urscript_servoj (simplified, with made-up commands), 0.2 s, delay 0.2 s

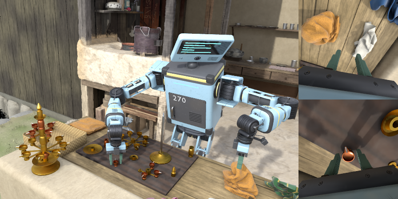R joints 88 31 -93 72 77 -72 -3, 552 -224 41, 0 0 -100, -72 69 0, 46. L joints 115 75 -100 105 91 -86 -52, 434 437 237, -1 0 -100, 99 14 -1, 43. Torso joints 469. Base. Camera 1514 575 900, -80 -49 -34, -53 84 5
right: servoj([1.5280, 0.5477, -1.6182, 1.2512, 1.3448, -1.2560, -0.0598])
right: rq_move(148)
left: servoj([1.9997, 1.3044, -1.7441, 1.8345, 1.5856, -1.5067, -0.9049])
left: rq_move(156)
set_torso([0.469])
set_base([0.000, 0.000, 0.0000])

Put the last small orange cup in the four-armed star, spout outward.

right: servoj([1.5238, 0.5535, -1.6176, 1.2603, 1.3375, -1.2453, -0.0549])
right: rq_move(240)
left: servoj([2.0004, 1.3048, -1.7435, 1.8349, 1.5861, -1.5077, -0.9048])
